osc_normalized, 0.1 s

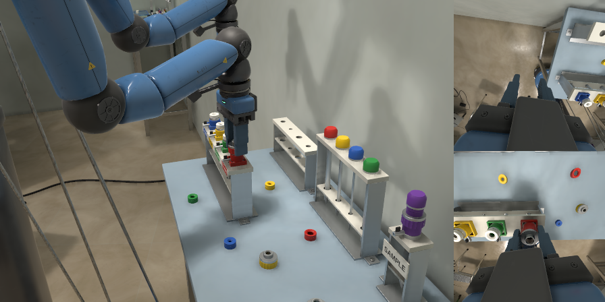R 412 -22 173, 0 0 -100, 17 -99 0, 36. L 505 411 226, 0 0 -100, -7 -100 1, 40. Base. Camera 192 -887 584, 20 88 -43, 97 -24 -4

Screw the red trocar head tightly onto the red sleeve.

[0.000, 0.000, 0.000, -0.002, 0.000, -0.357, 0.98, 0.000, 0.000, 0.000, 0.000, 0.000, 0.000, 0.15, 0.000, 0.000, 0.000]
